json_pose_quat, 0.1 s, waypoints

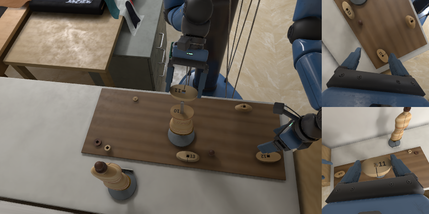R 489 -193 331, 69 -17 -70, -21 -98 3, 83. L 592 84 190, -12 -28 -95, -66 74 -13, 79. Base. Camera 848 -216 891, -48 -7 -88, -2 100 -6
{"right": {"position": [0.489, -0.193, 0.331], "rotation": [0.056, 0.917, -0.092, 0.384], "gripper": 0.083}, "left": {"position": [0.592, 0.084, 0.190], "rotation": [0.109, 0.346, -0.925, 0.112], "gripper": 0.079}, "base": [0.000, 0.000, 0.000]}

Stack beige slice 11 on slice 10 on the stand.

{"right": {"position": [0.500, -0.197, 0.322], "rotation": [0.028, 0.916, -0.067, 0.395], "gripper": 0.073}, "base": [0.000, 0.000, 0.001]}
